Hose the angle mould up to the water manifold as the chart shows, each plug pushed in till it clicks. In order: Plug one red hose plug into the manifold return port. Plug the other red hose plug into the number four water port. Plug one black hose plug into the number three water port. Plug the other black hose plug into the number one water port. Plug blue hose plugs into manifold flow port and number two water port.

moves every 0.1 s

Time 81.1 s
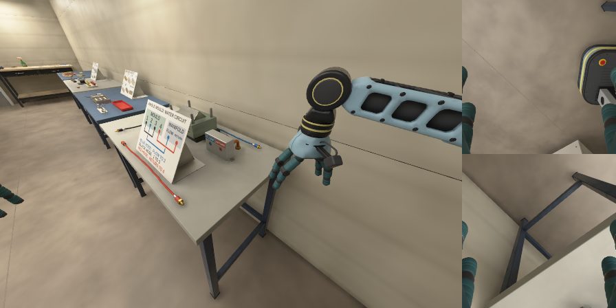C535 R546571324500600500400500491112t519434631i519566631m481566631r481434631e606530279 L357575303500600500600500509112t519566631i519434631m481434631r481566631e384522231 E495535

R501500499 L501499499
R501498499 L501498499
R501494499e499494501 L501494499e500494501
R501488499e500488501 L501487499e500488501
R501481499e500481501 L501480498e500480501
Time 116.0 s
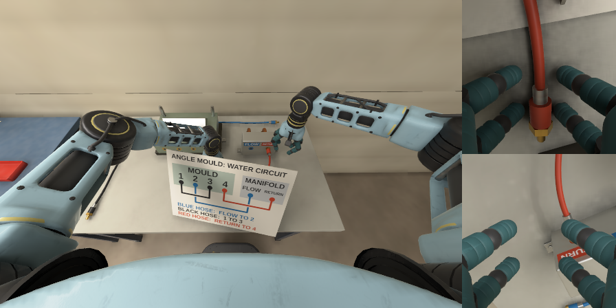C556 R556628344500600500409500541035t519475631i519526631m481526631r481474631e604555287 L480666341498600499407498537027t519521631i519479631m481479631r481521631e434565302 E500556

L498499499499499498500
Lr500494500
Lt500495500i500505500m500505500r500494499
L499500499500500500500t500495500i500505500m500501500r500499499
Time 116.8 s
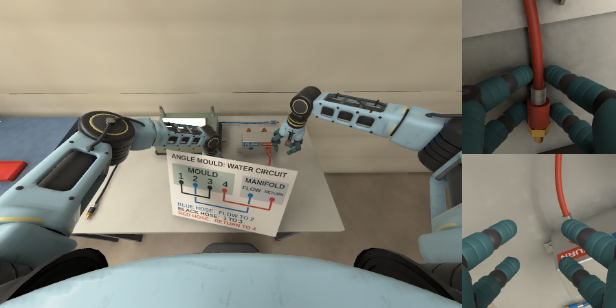C556 R556628344500600500409500541035t519475631i519526631m481526631r481474631e604555287 L480666341499600499407500536008t519511632i519487632m481482631r481517631e434565301 E500556

Lt500494500i500506500r500499500
Lt500497499i500503499
L499499499t500486493i500521490m500518493r500481492
L499493498t500475485i500536477m500534481r500465480
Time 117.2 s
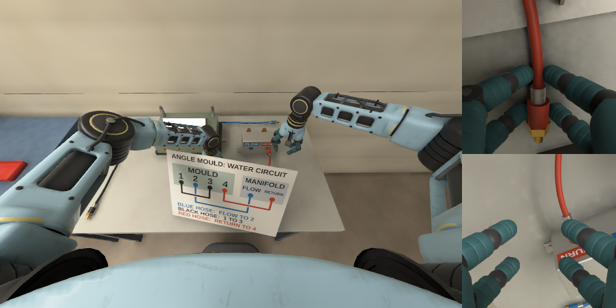C556 R556628344500600500409500541035t519475631i519526631m481526631r481474631e604555287 L480666341499600498407500536006t519510632i519488632m481484630r481515631e434565301 E500556

L497485498501498500500t500468478i500544465m500543470r500457469
L494478498500493500500
R499499498 L490476499499487500500m500541471e487482500
L487477500498482500500e488484500
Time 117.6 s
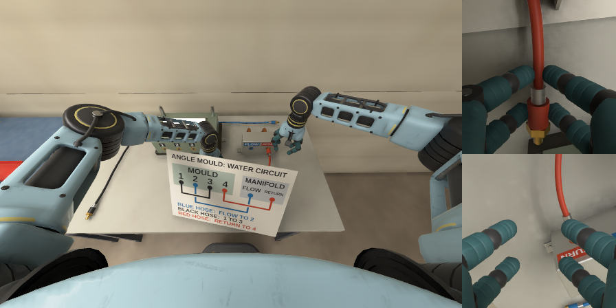C556 R556628344500600500409500541035t519475631i519526631m481526631r481474631e604555287 L479660341499600499405500531005t519510632i519489631m481485630r481514631e430561302 E500556

L485481502498480500500e488487499
L485485502497480500500e490492499
L486488502497481500500
L489491501498485500500
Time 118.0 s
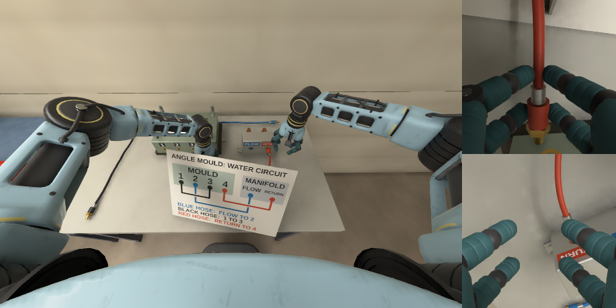C556 R556628344500600500409500541035t519475631i519526631m481526631r481474631e604554287 L474655342500600496400500509005t518510632i519489631m481485630r481514631e426557301 E500556

L492493501499489500500
L495496500499494500500
hold
hold
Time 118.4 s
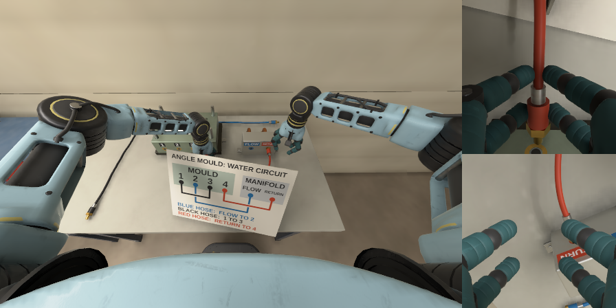C556 R556628344500600500409500541035t519475631i519526631m481526631r481474631e604554287 L472653343500600494400500499005t518510632i519489631m481485630r481514631e425556301 E500556

hold
L501499504499500500500
L502499509499499500500
L502500511
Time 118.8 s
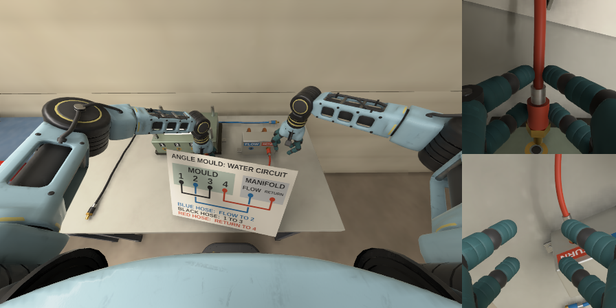C556 R556628344500600500409500541035t519475631i519526631m481526631r481474631e604554287 L472653344500600493400500498005t518510632i519489631m481485630r481514631e426557301 E500556

L501500510
L500500509
L499499509500500500500
L499499509
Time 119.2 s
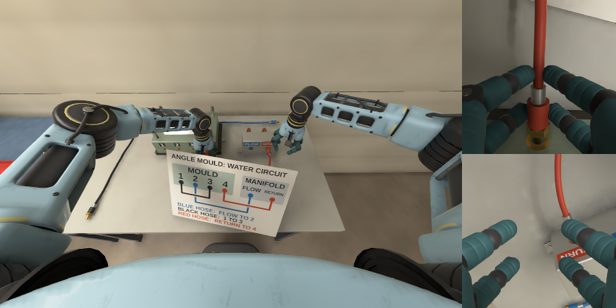C556 R556628344500600500409500541035t519475631i519526631m481526631r481474631e604554287 L473653348500600493400500498005t518510632i519489631m481485630r481514630e428559302 E500556

L500499509
L500499510
L499499512
L499499512
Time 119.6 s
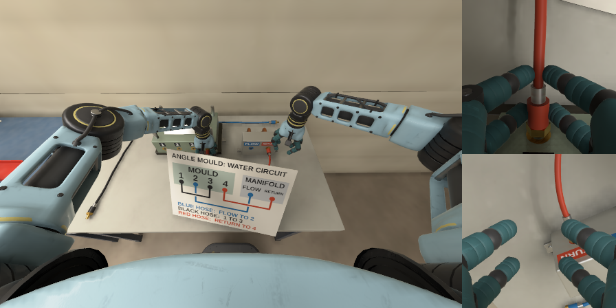C556 R556628344500600500409500541035t519475631i519526631m481526631r481474631e604555288 L473653351500600492400500498005t518510632i519489631m481485630r481514631e431561303 E500556

L499499513
hold
L499500510
hold
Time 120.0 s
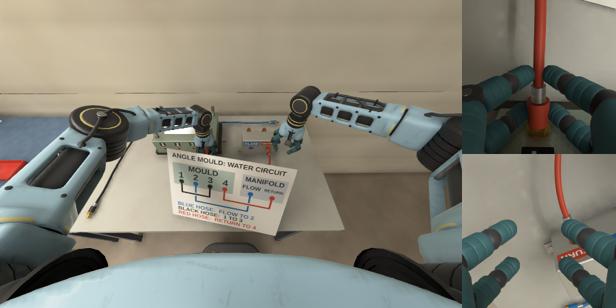C556 R556628345500600500409500541035t519475631i519526631m481526631r481474631e604555289 L473653353500600492400500498005t518510632i519489631m481485630r481514630e433562304 E500556

hold
hold
hold
L500499502
L500499496
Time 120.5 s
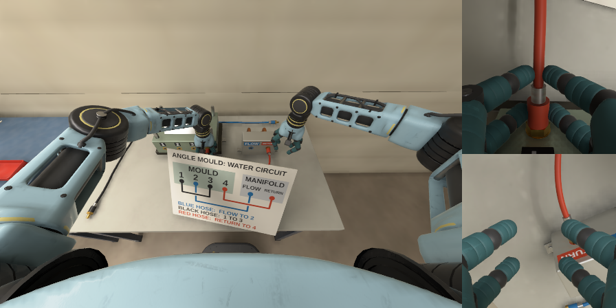C556 R556628345500600500409500541035t519475631i519526631m481526631r481474631e604555289 L473653353500600492400500498005t518510632i519489631m481485630r481514631e433562304 E500556

L500499495
hold
hold
hold
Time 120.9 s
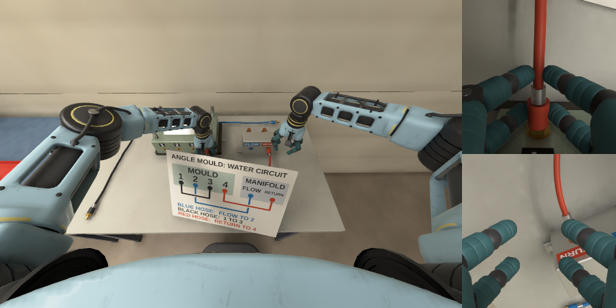C557 R556628344500600500409500541035t519475631i519526631m481526631r481474631e604554287 L473653350500600493400500498005t518510632i519489631m481485630r481514631e430560301 E500556

L500499497
hold
Lt500472482i500539471m500538475r500462474
L500499498t500488492i500521487m500521489r500479489
Lt500508498i500496498m500499499r500502499
Lt500515500i500486500m500490501r500511501
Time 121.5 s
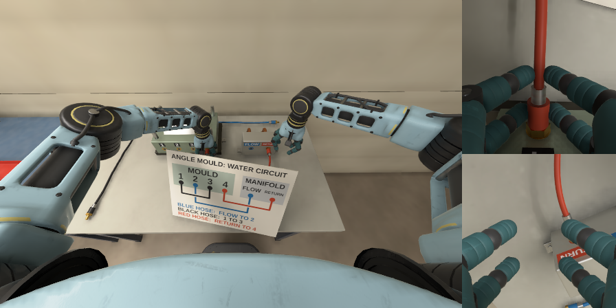C557 R556628343500600500409500541035t519475631i519526631m481526631r481474631e604554287 L473653350500600493400500498007t518512631i519489630m481484630r481515630e430560301 E500556

L500498498t500516500i500483500m500489501r500512500
L499497499t500511501i500486501m500489501r500512501
L499493498t500504500i500494500m500495500r500505500e501494501
L499487496i500499500m500499500r500501500
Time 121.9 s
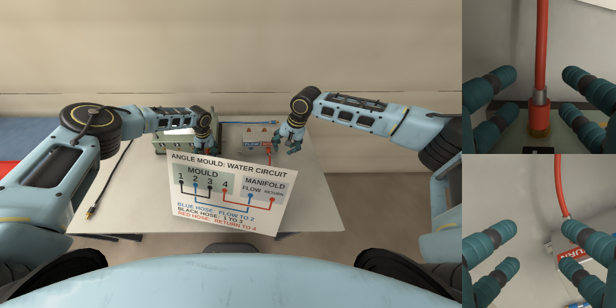C556 R556628344500600500409500541035t519475631i519526631m481526631r481474631e604554287 L473653350500600493400500498037t518526631i519474631m481474631r481527631e430560302 E500556

L497476494t500499500
L494463493499500500500
L485454495497501500500r500499500
Re499501501 L474450498495501500500e477474495
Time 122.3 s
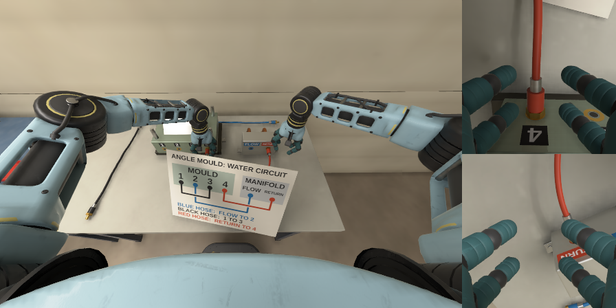C556 R556628344500600500409500541035t519475631i519526631m481526631r481474631e604554287 L471643349500600493400500498036t518525631i519474631m481474631r481526631e425553301 E500556

L461454499e472475491
L450462498497501500500e466478487
L442471495499502500500e460482482
L437479492500502500500
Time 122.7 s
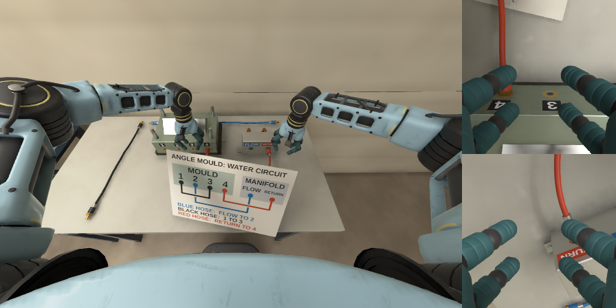C556 R556628344500600500409500541035t519475631i519526631m481526631r481474631e604555287 L457630349500599490400500499035t518525631i519474631m481474631r481526631e414545297 E500556

L434484490502502500500
L434487489503501500500
L433489489503501500500e460496470
L434491489503501500500e465496470
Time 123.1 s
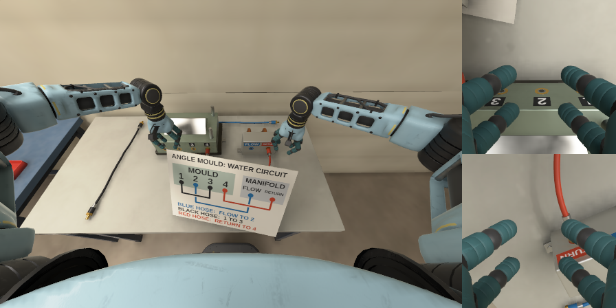C556 R556628344500600500409500541035t519475631i519526631m481526631r481474631e605555287 L436625346501600493400501501035t518525631i519474631m481474631r481526631e399542288 E500556

L435491489503502501500e466502467
L435491489504502501500e468506466
L437491489504502501500
L440492489
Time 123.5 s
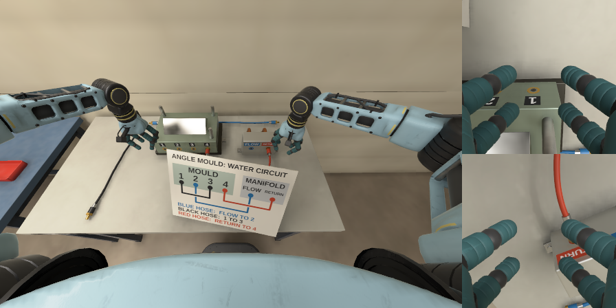C556 R556628344500600500409500541035t519475631i519526631m481526631r481474631e605555287 L415622343501600497400501503035t518525631i519474631m481474631r481526631e388543276 E500556

L450493490503501501500
L463494493
L477496495
L488497498
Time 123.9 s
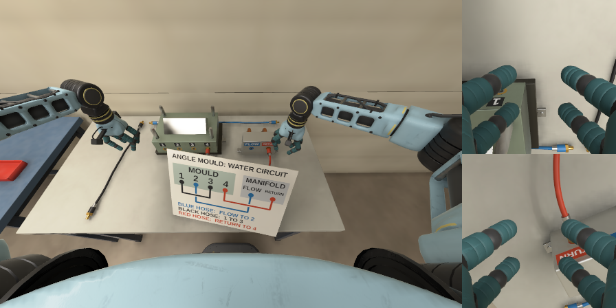C556 R556628344500600500409500541035t519475631i519526631m481526631r481474631e605555287 L401620341500600500400500504035t518525631i519474631m481474631r481526631e383544269 E500556

hold
L499499499500500500500
hold
hold
hold
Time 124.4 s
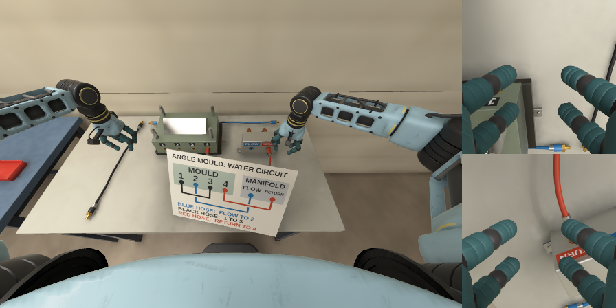C556 R556628344500600500409500541035t519475631i519526631m481526631r481474631e605555287 L399620341500600500400500504035t518525631i519474631m481474631r481526631e382545268 E500556

B505502500
B514505500
B524510501
B533513501
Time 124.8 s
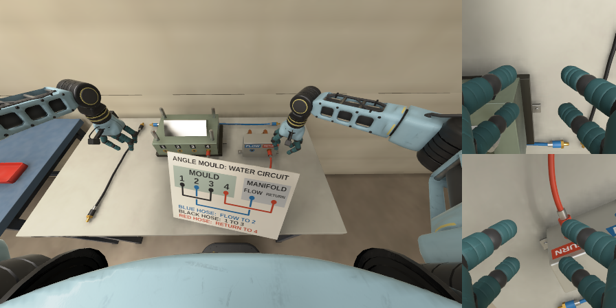C556 R555628345500600500409500541035t519475631i519526631m481526631r481474631e603555290 L399619342500600500400500504035t518525631i519474631m481474631r481526631e382545271 E500556

B541517501
B547519501
B551521502
B553521502
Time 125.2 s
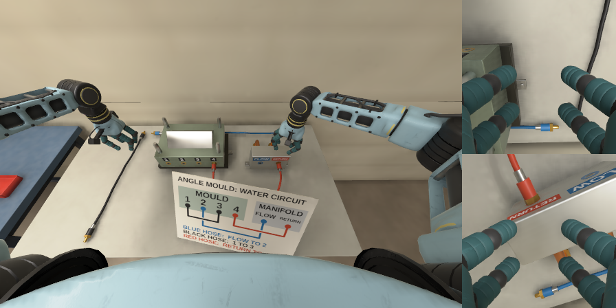C556 R556628344500600500409500541035t519475631i519526631m481526631r481474631e604555287 L399620341500600499400500504035t518525631i519474631m481474631r481526631e383545269 E500556

B553521502
B551520502
B547518502
B540516501
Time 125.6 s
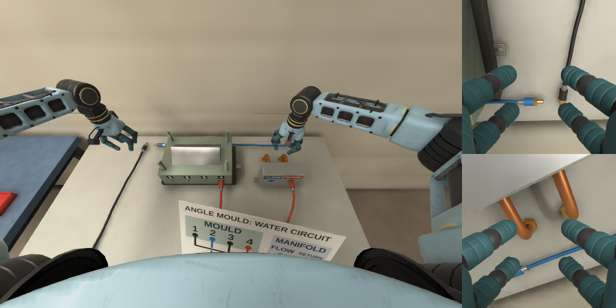C557 R556628344500600500409500541035t519475631i519526631m481526631r481474631e604555289 L399620341500600499400500504035t518525631i519474631m481474631r481526631e382544270 E500556

B532513501
B523510500
B514506500
hold
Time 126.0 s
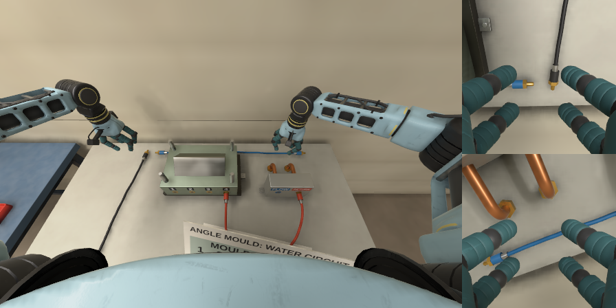C557 R556628343500600500409500541035t519475631i519526631m481526631r481474631e606554285 L399620340500600499400500504035t518525631i519474631m481474631r481526631e383544266 E500556

hold
hold
hold
hold
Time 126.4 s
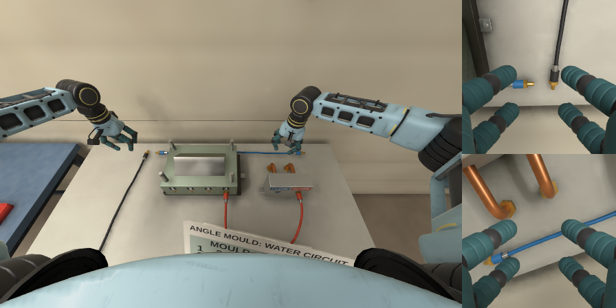C556 R556628344500600500409500541035t519475631i519526631m481526631r481474631e604555288 L399620341500600500400500504035t518525631i519474631m481474631r481526631e382545269 E500556

hold
hold
hold
hold
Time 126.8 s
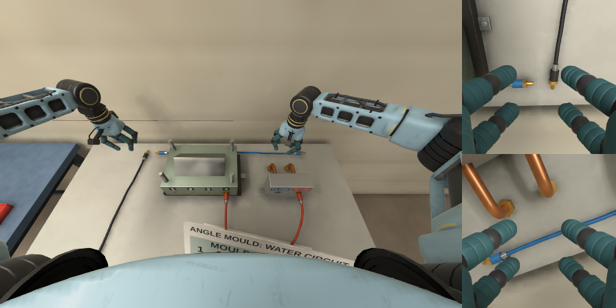C556 R556628344500600500409500541035t519475631i519526631m481526631r481474631e605555287 L399620341500600499400500504035t518525631i519474631m481474631r481526631e382544268 E500556

L499506501
L497516505500501500500
L494530511500502500500
L491542515
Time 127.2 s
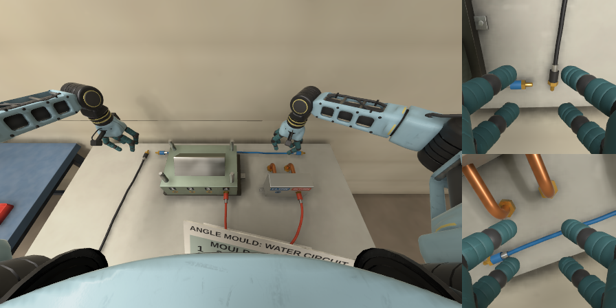C556 R556628344500600500409500541035t519475631i519526631m481526631r481474631e605555287 L398624342500600499400501505035t518525631i519474631m481474631r481526631e384546271 E500556

L489552518501503500500
L488557519501503501500
L488557519502503501500
L489553518502503501500e529531529
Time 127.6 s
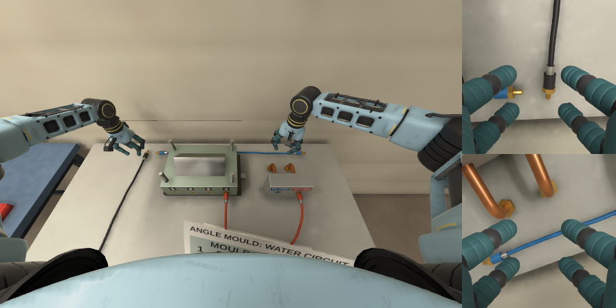C556 R556628344500600500409500541035t519475631i519526631m481526631r481474631e605555287 L394642349500600499400501508035t518525631i519474631m481474631r481526631e390554280 E500556

L491542514
L493530511501502501500
L496517505
hold
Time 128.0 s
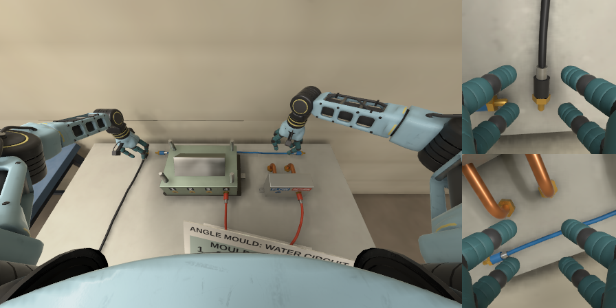C556 R556628344500600500409500541035t519475631i519526631m481526631r481474631e605555287 L392654353500600499401500511035t518525631i519474631m481474631r481526631e398562286 E500556

L500502499
L501499499501500500500
hold
hold
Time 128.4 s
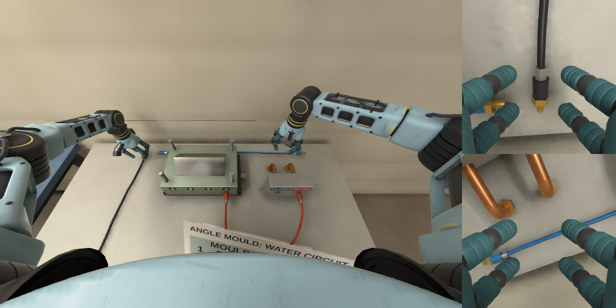C556 R556628344500600500409500541035t519475631i519526631m481526631r481474631e605555287 L391655353500600500401500511035t518525631i519474631m481474631r481526631e398562286 E500556

L500506499t500498500i500503500m500503500r500497500
L500513500t500492498i500513497m500513497r500487497
L500521499t500497499i500504499m500504499r500495499
L500526499t500490497i500514496m500514496r500486496
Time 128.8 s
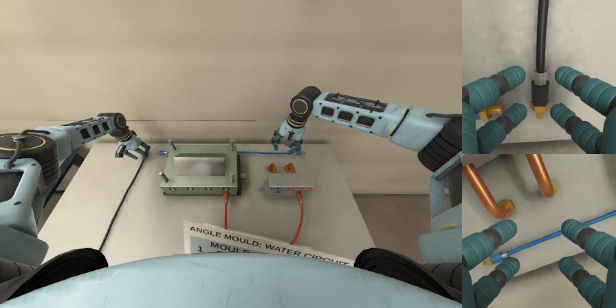C556 R556628344500600500409500541035t519475631i519526631m481526631r481474631e605555287 L391659354500600500401500511023t519520630i519481629m481482630r481518630e400565287 E500556

L500525499501501500500t500498501i500501501m500502501r500498501
L500521499i500501502
L500513499t500500502i500499502m500500502r500500502
Lt500497501i500501501m500497501r500503501
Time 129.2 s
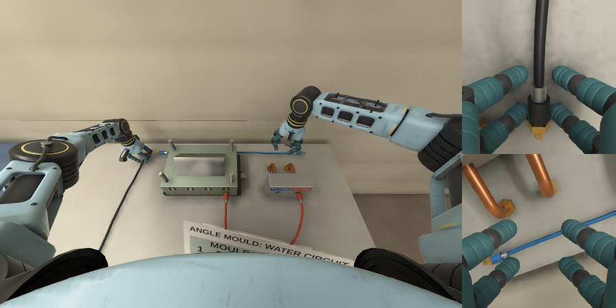C556 R556628344500600500409500541035t519475631i519526631m481526631r481474631e605555287 L391666354501600500401501511018t518518631i519484631m481483631r481517631e405572288 E500556

Li500504501
Lt500496500
L501501498t500495500i500504500r500501500
Lt500495500i500505500
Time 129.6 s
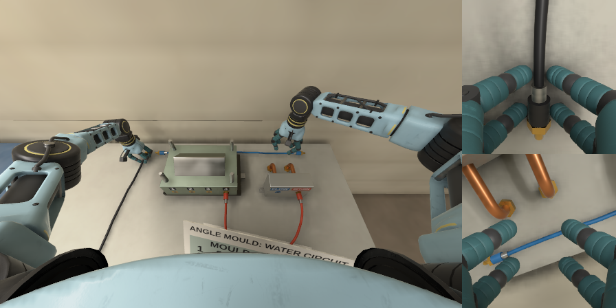C556 R556628344500600500409500541035t519475631i519526631m481526631r481474631e604555287 L391666354500600501401500511010t519513631i519487631m481482631r481518631e405572289 E500556

Lt500495500i500505500
Lt500495500i500505500
Li500506499
L501500498t500493499i500507499
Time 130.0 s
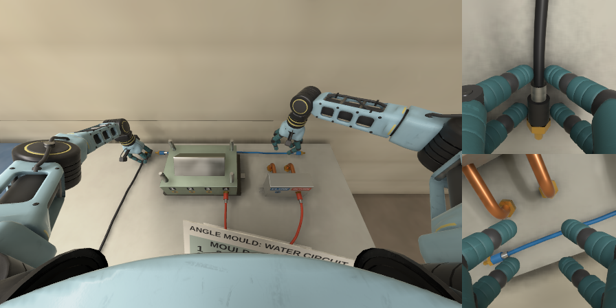C556 R556628344500600500409500541035t519475631i519526631m481526631r481474631e604555287 L391666354500600500401500511008t519511632i519488632m481482631r481518631e405572289 E500556

L501493497t500490496i500514494m500511496r500488496
L501484497t500479488i500530482m500528486r500471486
L502467497500501500500t500470480i500543467m500541474r500459473
L503453497500502500500t500468479i500544465m500541472r500460472e477464491
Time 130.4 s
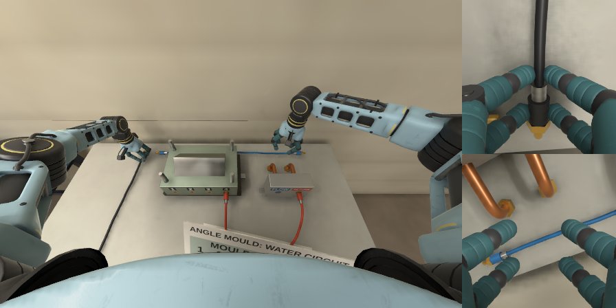C557 R556628344500600500409500541035t519475631i519526631m481526631r481474631e605555287 L391660353500600500401500512005t519511632i519489632m481486630r481514630e401568287 E500556

L506440497500503500500e476459489
L509433497500504500500e478459487
L515430497500505500500e481462487
L520430495499506500500e485465486
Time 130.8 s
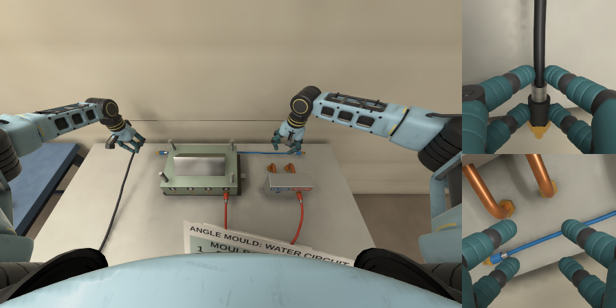C556 R556628344500600500409500541035t519475631i519526631m481526631r481474631e605555287 L394639353500600501401499517005t519511632i519490632m481486630r481515630e393554283 E500556

L527432492499507500500e488468486
L533435489499508499500e490472486
L540441484499509499500e492477488
L545447480499510499500e494479489
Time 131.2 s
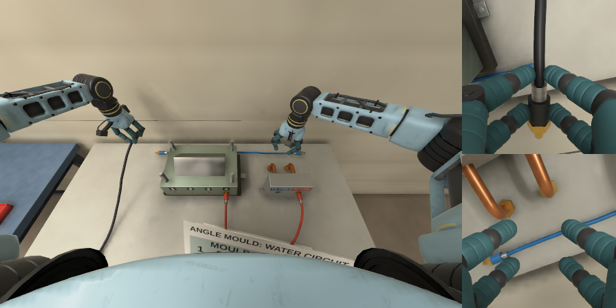C556 R556628344500600500409500541035t519475631i519526631m481526631r481474631e605555287 L405619350500600502403500525005t519511632i519490632m481486630r481515630e388545277 E500556

L550456474499512500500e495483490
L554466468499514500500e496485491
L557477462499516500500
L558485458499517500500
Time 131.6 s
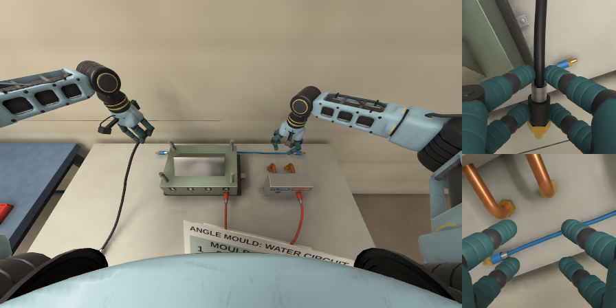C556 R556628344500600500409500541035t519475631i519526631m481526631r481474631e605555287 L422608340500600502408499540005t519511632i519490632m481486630r481515630e386540273 E500556

L558493456499518500500
L558499455498518500500
L557505453498517500500e507494508
L555510452497515500500
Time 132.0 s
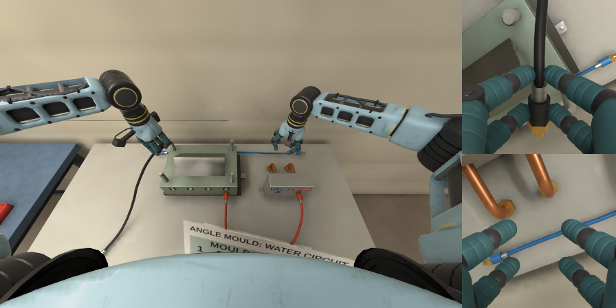C556 R556628344500600500409500541035t519475631i519526631m481526631r481474631e604555287 L441608326499600501418499557005t519511632i519489632m481486630r481515630e386538273 E500556

L553515452497513501500
L550520451496510501500
L547526451495507502500
L544532451495504503500
